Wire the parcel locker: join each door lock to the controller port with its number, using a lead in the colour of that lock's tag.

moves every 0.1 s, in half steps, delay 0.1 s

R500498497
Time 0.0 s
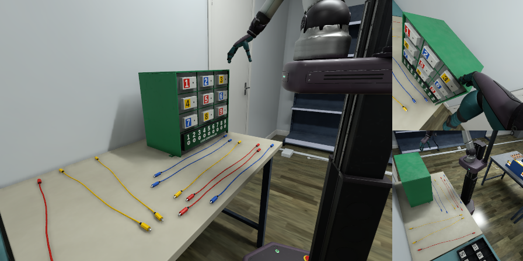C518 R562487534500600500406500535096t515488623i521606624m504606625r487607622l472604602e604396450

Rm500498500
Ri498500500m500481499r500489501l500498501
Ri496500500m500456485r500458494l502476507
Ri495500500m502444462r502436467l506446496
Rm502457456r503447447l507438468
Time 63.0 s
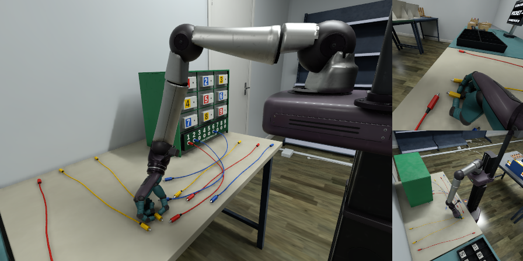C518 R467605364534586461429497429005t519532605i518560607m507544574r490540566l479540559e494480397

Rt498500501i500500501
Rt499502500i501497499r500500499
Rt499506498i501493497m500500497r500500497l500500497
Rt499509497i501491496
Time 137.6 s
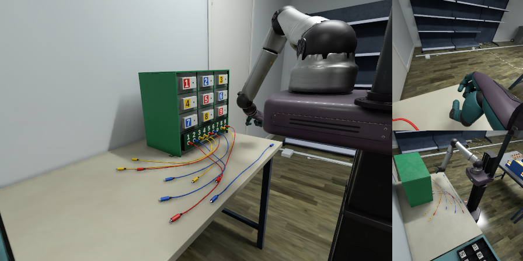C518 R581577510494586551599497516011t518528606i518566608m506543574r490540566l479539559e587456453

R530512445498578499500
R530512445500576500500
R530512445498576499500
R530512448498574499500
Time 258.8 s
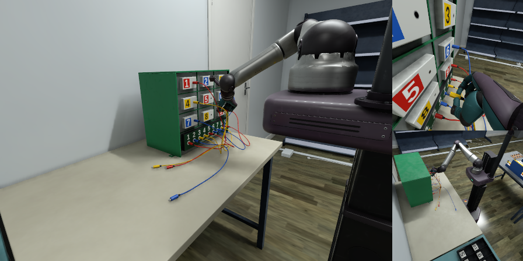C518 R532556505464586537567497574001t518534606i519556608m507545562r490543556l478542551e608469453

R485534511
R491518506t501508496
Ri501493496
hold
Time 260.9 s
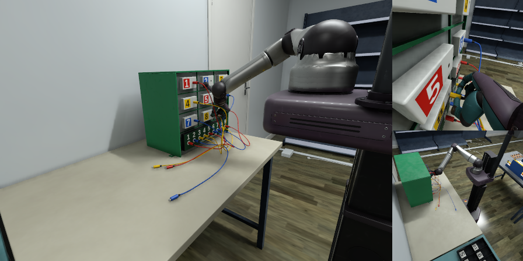C518 R525563511464586537567497574001t518534606i519556608m507545562r490543556l478542551e600475456

hold
Rt503521487i504481486
Rt504522486i505480485
R494496501t504523485i505479484
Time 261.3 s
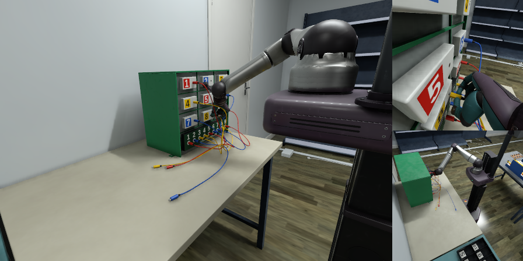C518 R524563511464586536567497574001t518534606i518556608m507545562r490543556l478542551e599475456

R490496503e496508502
R485496507
R480496510
R477496511
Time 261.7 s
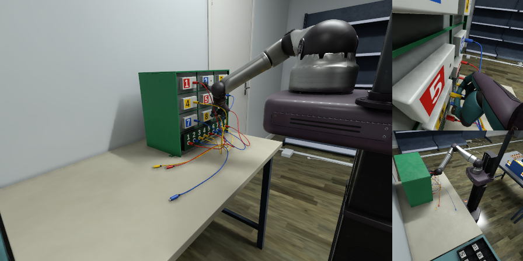C518 R524563511464586536568497574001t517535606i518556608m507545562r490543556l478542551e599476457

R477496511
R479496509
R479496509
hold
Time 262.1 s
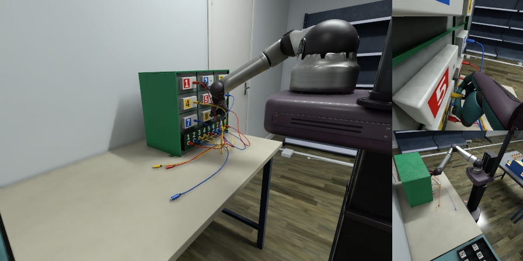C518 R523563512465586537568497573001t516535606i518557609m507545562r490543556l478542551e598476457

Rt505522486
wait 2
R488498503
R496498499
R501498496
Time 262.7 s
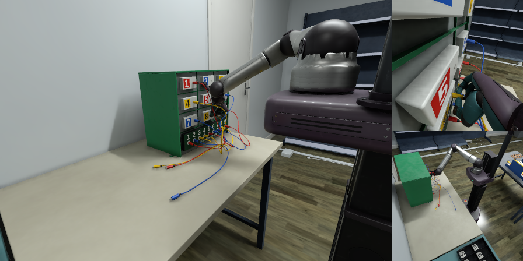C518 R523563512465586537568497573000t514536605i518557609m507545562r490543556l478542551e597476457

R505498494
R505498494
hold
hold
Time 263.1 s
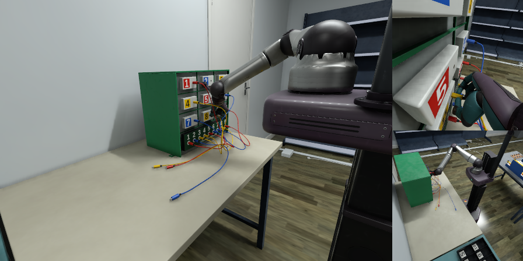C518 R523563512464586537567497574000t515535606i518557609m507545562r490543556l478542551e598476457

Rt504518489i504481487r500501499
Rt503514492i503485490m500500499l500501499
Rt503513493i503486491
Rt501507497i501492496
Rt499500500i499500500m500500501r500499501l500499501
Rt500498500i500502500m500500501
Rt500496500i500504500
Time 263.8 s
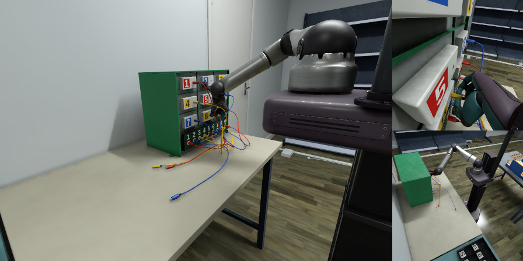C518 R523562512464586536567497574001t516535606i518557609m507545562r490543555l478543550e599475457

Rt500492501i499509499m500499503r500499502l501499502
Rt501492501i499509498m500499506l501499503
Rt501497500i499505499r500499506l501498505
Rm500500506r500499504l500499503
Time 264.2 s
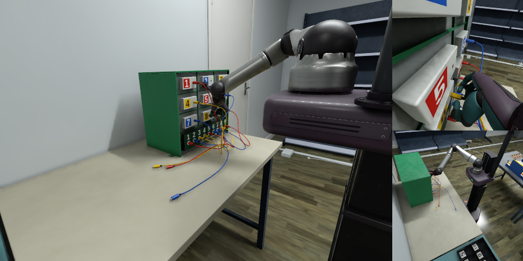C518 R523563512464586536567497574012t516527607i517565608m507544565r490542557l478541552e599475457

R504490495t501502499i500499500m500500506l501498503
R510476490r500498503l501499503
R519462484m499500503
R528450475r500499503e532464483
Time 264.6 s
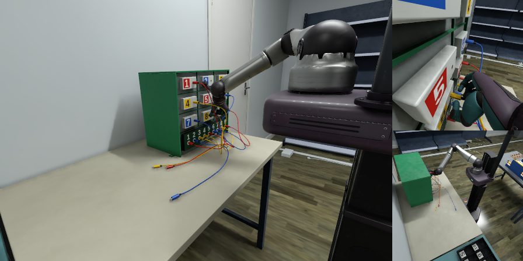C518 R524562511464586536567497574012t517528606i517566608m507544572r490540562l479539557e599475456

R539440466m500500501l500500501e549458476
R554424455l500500501
R566410436502498501500r500501501
R572400411502496501500
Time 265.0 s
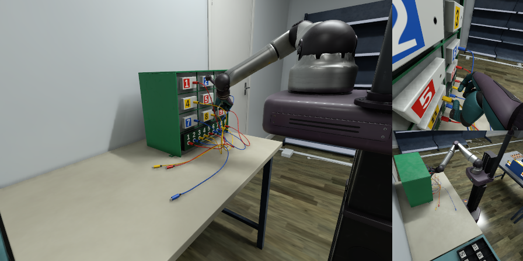C518 R529553507464586537567497574012t517528606i517566608m506544574r490539565l479539559e606468453

R564402384502490501500r500501501e582406421
R546412358500482500500e574414418
R516432341500474500500e553430430
R482454334498468499500e523448455
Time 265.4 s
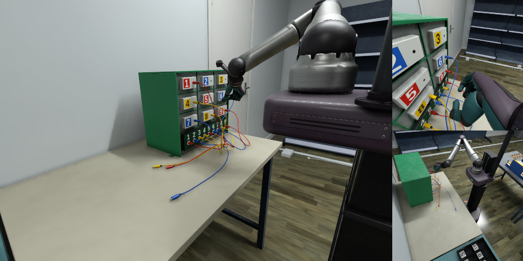C518 R539537491462585536564496577012t517528606i517566608m507544574r490540566l479539559e619453441

R448478337498462499500e484472491
R418498344500460500500e446494530
R396516353500458500500e408514562
R382526363499456502500e376532576
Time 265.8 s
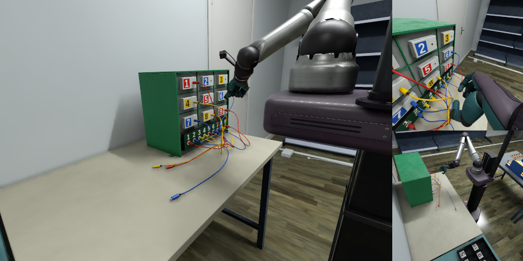C518 R533531465457586528548496587012t517528606i517566608m507544574r490540566l479539559e619446437

R375540375500454500500e354546582
R372556388500450500500e346562576
R371576409500446500500e353576564
R372598432497442500500e376586549
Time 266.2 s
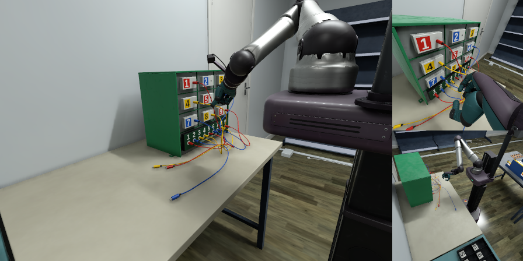C518 R513537444451586516525496597012t517528606i517566608m507544574r490540566l479539559e598453450

R379616462500440500500e406590538
R389632489500440500500e433592528
R402640513500442500500e458592521
R411642527500444500500e471588516
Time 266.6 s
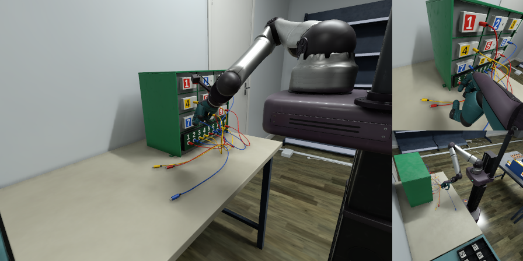C518 R493554435448586500493496600012t517528606i517566608m507544574r490540566l479539559e579467457

R425634532500450500500e477588511
R437624529500460500500e479580509
R453610520500470500500
R467596511500482500500
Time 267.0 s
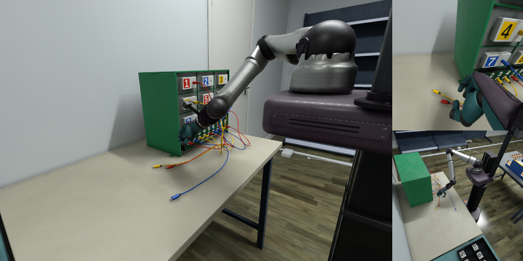C518 R479577439451586485465497594012t517528606i517566608m507544574r490540566l479539559e574481460

R479578505500490500500
R489560502
R494540501
R497522500
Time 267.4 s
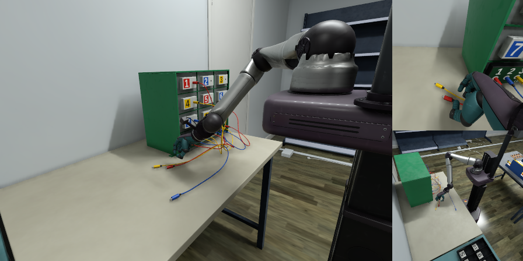C518 R474591440453586480457497590012t517528606i517566608m507544574r490540566l479539559e571492460

hold
hold
hold
hold
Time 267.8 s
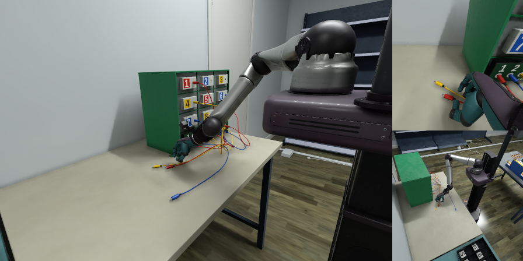C518 R474594440452586480457497590012t517528606i517566608m507544574r490540566l479539559e570494460

R491508499t500501500i500499499
R480518498500500503500t500504499i501496498m500500499r500500499l500501499
R470530498t500501500i500499500m499500500r499500500l500501500
R468536499t500504499i500496499m500500499r500500499l500500499e476540492
R476538500t500502501i500498501m500500501r500500501l500500501e479540492
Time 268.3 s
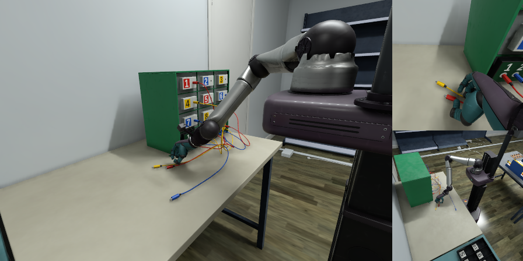C518 R470597440452585480457496590009t517530606i518564607m506544573r490540565l479539559e568497459

R485536497t500501500i500498500m500499500r501500500e486538492
R494530498t500500501i500499501m500500501r500500501e492530494
R498524499t500502499i500497499m500500499r500500499l501500500e496524495
R500520500t500499500i500500501m500500501r499500500e498518496
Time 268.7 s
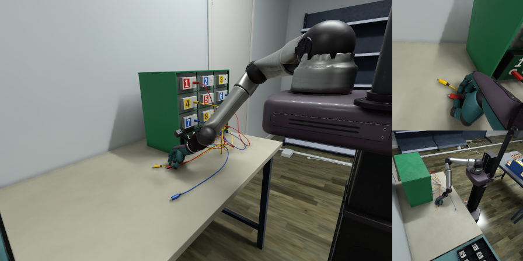C518 R468603440452585481457496590006t517532606i518562608m506543574r491540566l478539560e565503458

R501516498t500500501e500514497
Rt500499501i500501501e498506499
hold
R501508498t500504500i500496501
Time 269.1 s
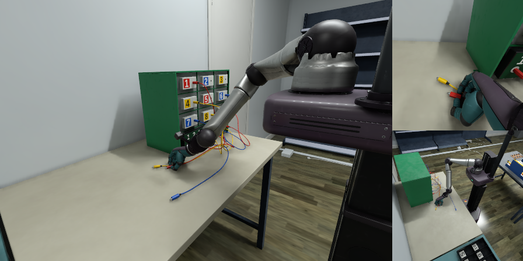C518 R468604440451585481457496590004t518533606i518560607m506543574r490540566l479539559e565505457

hold
Ri500496501
Rt499501500i500498499
Rt500505498i501495497m500500498r500500498l500500498
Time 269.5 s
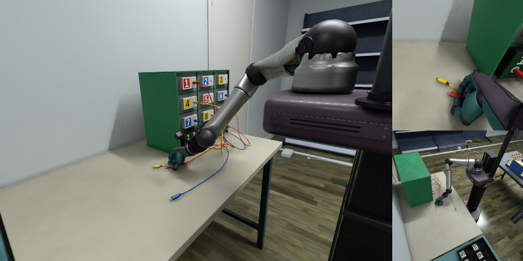C518 R468604440451585481457496590001t518535606i518559608m506543574r490540566l479539559e564505457

Rt500508496i502491495m500500497r500500497
Rt500509496m500500497l501500497
Rm500500497r500500497
Rm500500497r500500497l501500498
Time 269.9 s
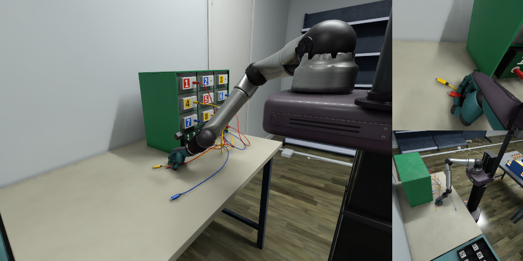C518 R467605440452585481457496590000t519536605i519558607m506543571r490540563l479539557e564505457

Rm500500497l500500498
Rm500500497r500500497l500500498
hold
Rm500500497r500501497l500501498
R502498497t500512494i502488493m500500497l500501498
R502484497t500514493i502486492m500500497
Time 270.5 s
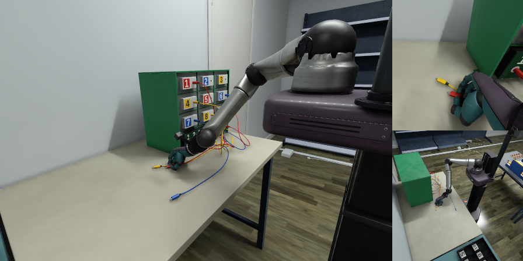C518 R468605440451585481457496590000t519536605i519558607m506543566r490540558l479540553e564505457

R502470497t501514493m500501498r500501499l500501498
R501456498t501512493i501487493m500501498r500501499
R503438500t501508496i499491496e509450509
R508418499500502500500t501506497i500493497m500501499r500501499l500501499e513434509
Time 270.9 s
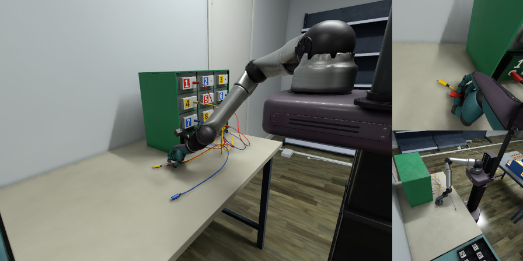C518 R468600440451585481457496590000t517536606i519558607m506544563r490541557l478541551e565502458

R524394500500510500500e525414510
R550374502500522500500r499501499
R576360503500534500500r499501499e552392503
R594354503500542500500t501508496i502492496e566392498
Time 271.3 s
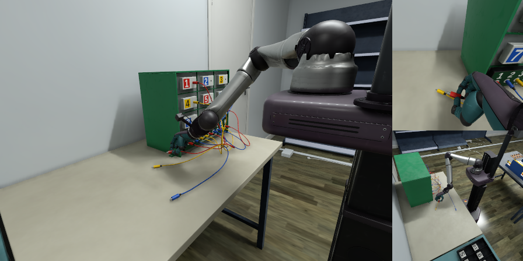C518 R472583440450585484464496593001t518536606i519558608m506545563r490542556l478542550e568490460

R605352504500548500500t501510495i502491495r500501500e569390490
R610352505501550498500t501511494i502489494e572388483
R613352508501552498500t501513493i501488492e576384473
R617356513501552498500t502514492i502486491e582382461
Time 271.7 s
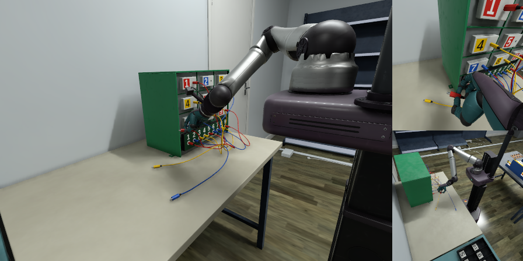C518 R488559442448585498489496599001t518536606i520558608m506545563r490543556l478542550e579472458

R622366526500554500500t502515492e593384449
R628382545500556500500e609392438
R633404569500556500500e621410427
R634430592500556500500e624432424
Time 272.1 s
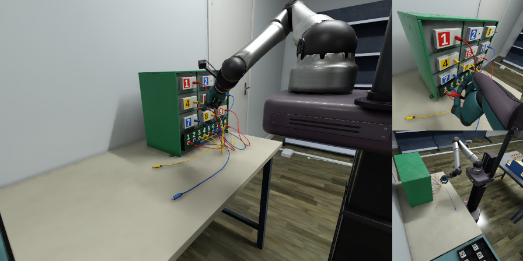C518 R508538447449585513519496598000t518536606i518558608m506545563r490543556l478542550e593453451

R632456610500554500500e617454427
R628478624500552500500t502513493i503488493e602474438
R619494635500548500500t501508496i502492496e582492451
R607506642500546500500t500506497i501494497e561506470
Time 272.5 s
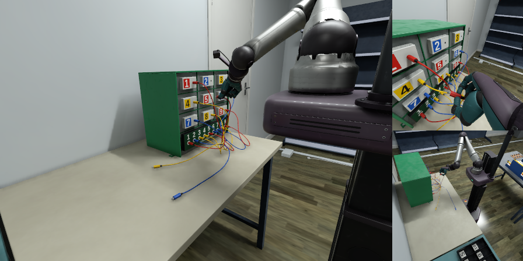C518 R529531465455585527547496588000t518536606i520558608m506545563r490543556l478542550e613444439

R580518642500538500500e528522495
R542528636501530498500t501507496i500493496e498538526
R501534622501520498500t501509495i501491495e472546546
R468532603501512498500t502510494i502490494e453548555
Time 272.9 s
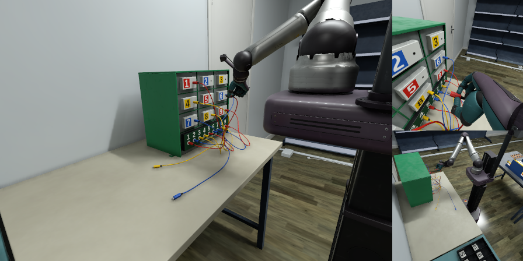C518 R541534489462585536564497577001t518536606i518558608m506545563r490543556l478542550e620446437

R449524584t501512494i502489494e443542552
R439516567t502513493i503487493e440536546
R441510554t501515492i503486492e446530537
R452506539
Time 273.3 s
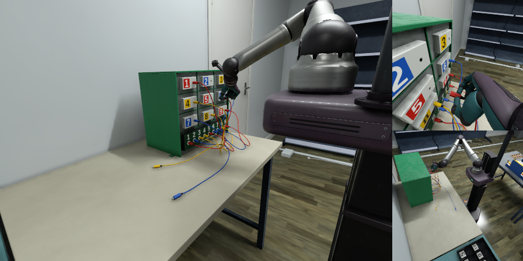C518 R534538503464586537567496574000t518536606i518557608m506545563r490543556l478542550e612453445

R468504524t501511494i502490494
R483500510t500506497i501494497
R493498503
hold
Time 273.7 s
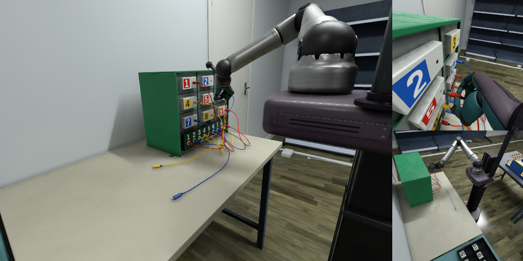C518 R529539507464586537567496574001t518536606i518557608m506545563r490543556l478542550e606456449

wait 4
R501498496
hold
hold
hold
R490500503
R484500508
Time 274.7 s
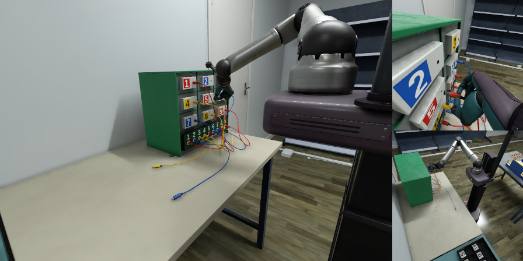C518 R528539507464585537567496574001t518535606i518557608m506545563r490543556l478542550e606456449

R480500510
R483500510
R487498508
R491498506
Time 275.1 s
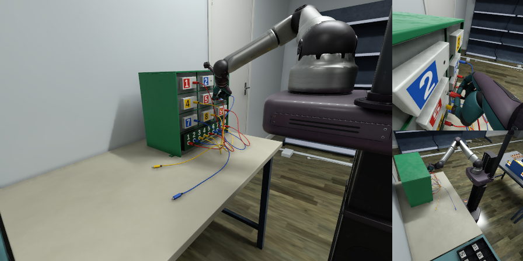C518 R526539509464586537567496574001t518535606i518557608m506545563r490543556l478542550e603457450

R493496507
R494494505t501507497i501493496
R494494505t502509496i502491495
Rt502510495i502490494
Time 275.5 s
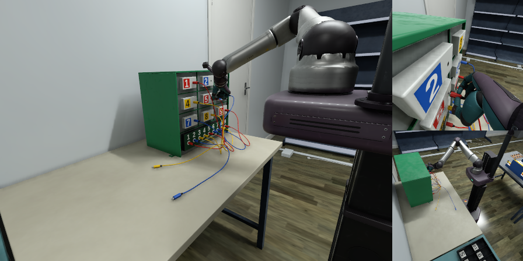C518 R525539511464586537567496574001t517536606i518558608m506545563r490543556l478542550e602458451

Rt503512493i503489493
Rt503513492i503487492
Rt503515492i502486491
Ri500485490
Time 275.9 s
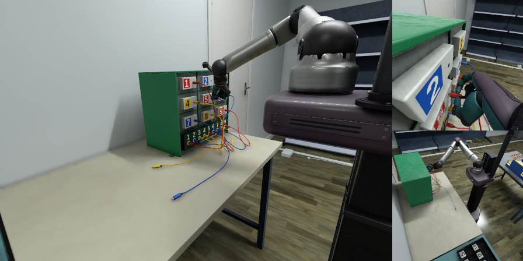C518 R525539511464586537567496574001t516536606i522558608m506545563r490543556l478542550e602457451

Ri503486491
hold
Rt505520488i504481487l500500501
R498498499t505521487i504480486
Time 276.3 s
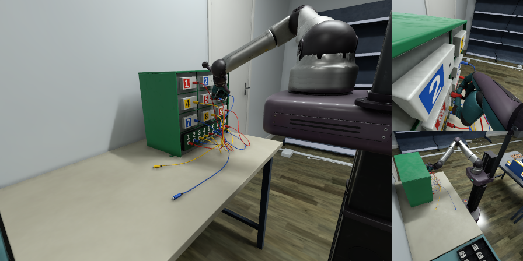C518 R524539511464586537567496574001t516536606i519558608m506545563r490543556l478542550e602457451

R496498499t505522486i504479485
R490498503
R486498505
R481498509
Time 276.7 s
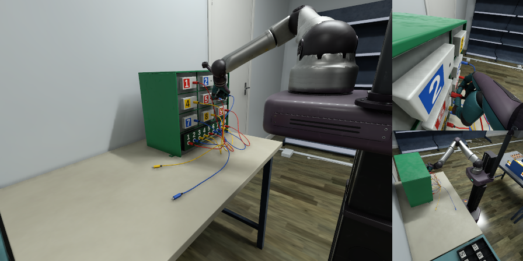C518 R524539511464586537567496574000t516536606i519558608m506545563r490543556l478542551e602458451

R477496511
R476496512
R476496512
hold
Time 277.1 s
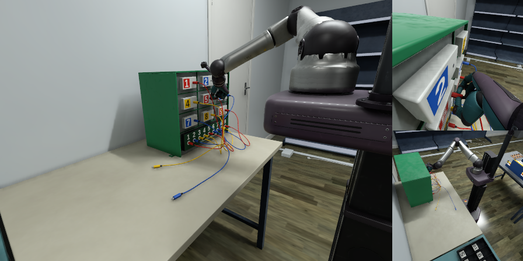C518 R523539512464586537567496574000t515537605i519558608m506545563r490543556l478542551e600458452

hold
hold
R489498505
R494498501e504506501
R500498497
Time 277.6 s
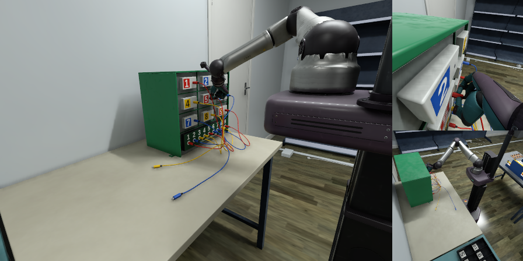C518 R522539512464586537568496574000t514537605i518558608m506545563r490543556l478542551e599458452

R504498495500500500500
R503498492
R502498494
hold
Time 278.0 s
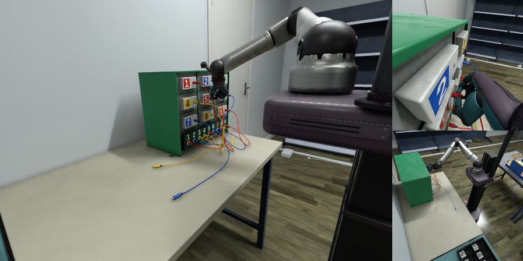C518 R523539512464585537567496574000t515537605i519558609m506545563r490543556l478542551e601458452

hold
Rt502511494i502488493
Rt499500500i500499500
Rt500498500i500502500
Rt500495500i500504500
Rt500492500i499508499m500499503r500499502l500499501
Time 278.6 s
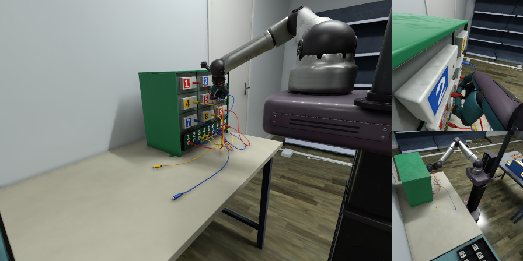C518 R523539512464586537567496574001t515536606i519559609m506545563r490543556l478542551e601458451

Rt501492501m500499507r500500504l501498504
Rt502496501i499504499m500498507r500499504l501499503
Ri500500499m500499507r500497504l501498505
R505490496i500499500m500500505r500497504l500500503
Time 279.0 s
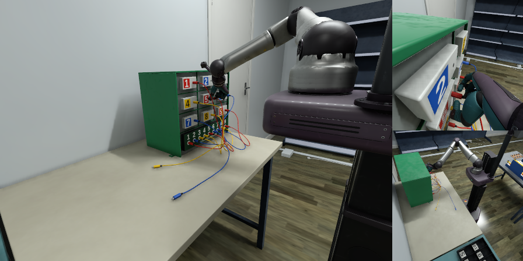C518 R523539512464586537567496574012t516528606i518567608m506544568r490543559l478540554e601458451

R510476490r500499504l500500503
R521464481m500501502r500501503l500500502
R534458470r500500502
R553456457m500500501r500500502e554458463
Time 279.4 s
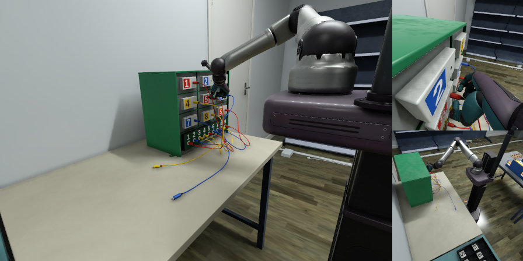C518 R524536511464586537567496574012t517528607i518566608m506544573r490540564l478540558e602456450

R573456439l501500501e572452448
R580454412500496500500e581444432
R571452381500490500500e580436420
R532458360500484500500l500499501e553440430
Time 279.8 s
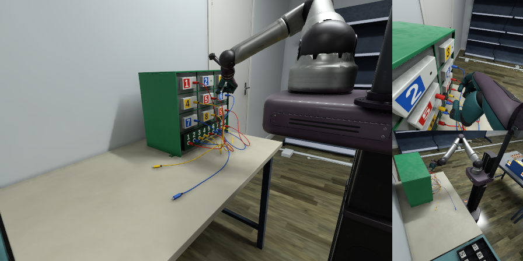C518 R534529502464585537567496574011t517528607i518566608m506544574r490540566l479540559e612448442

R477472350500476500500e511456461
R427486351498470499500e470472498
R395496355498466499500e437486526
R383502359498464499500e412494540
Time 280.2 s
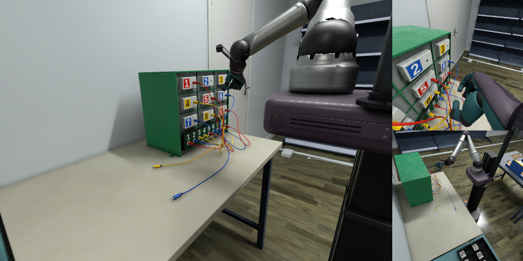C518 R534524479460585533558496581011t517528607i518566608m506544574r490540566l478539560e617440434

R379506361500462500500e393502549
R376518368500462500500e377514557
R371534378499460502500e359530559
R368560395497458500500e351552560
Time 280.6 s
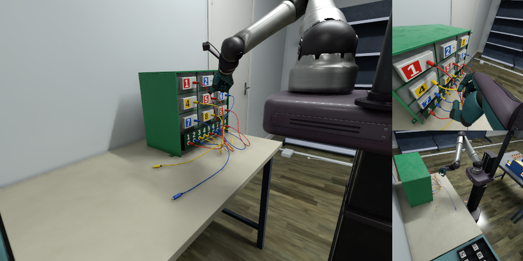C518 R514525457454586524541496591011t517528607i518566608m506544574r490540566l478539560e601440442

R370584416497458500500e351572556
R376610440500458500500e360592550
R384628463500460500500e378608543
R391642483500460500500e398614532
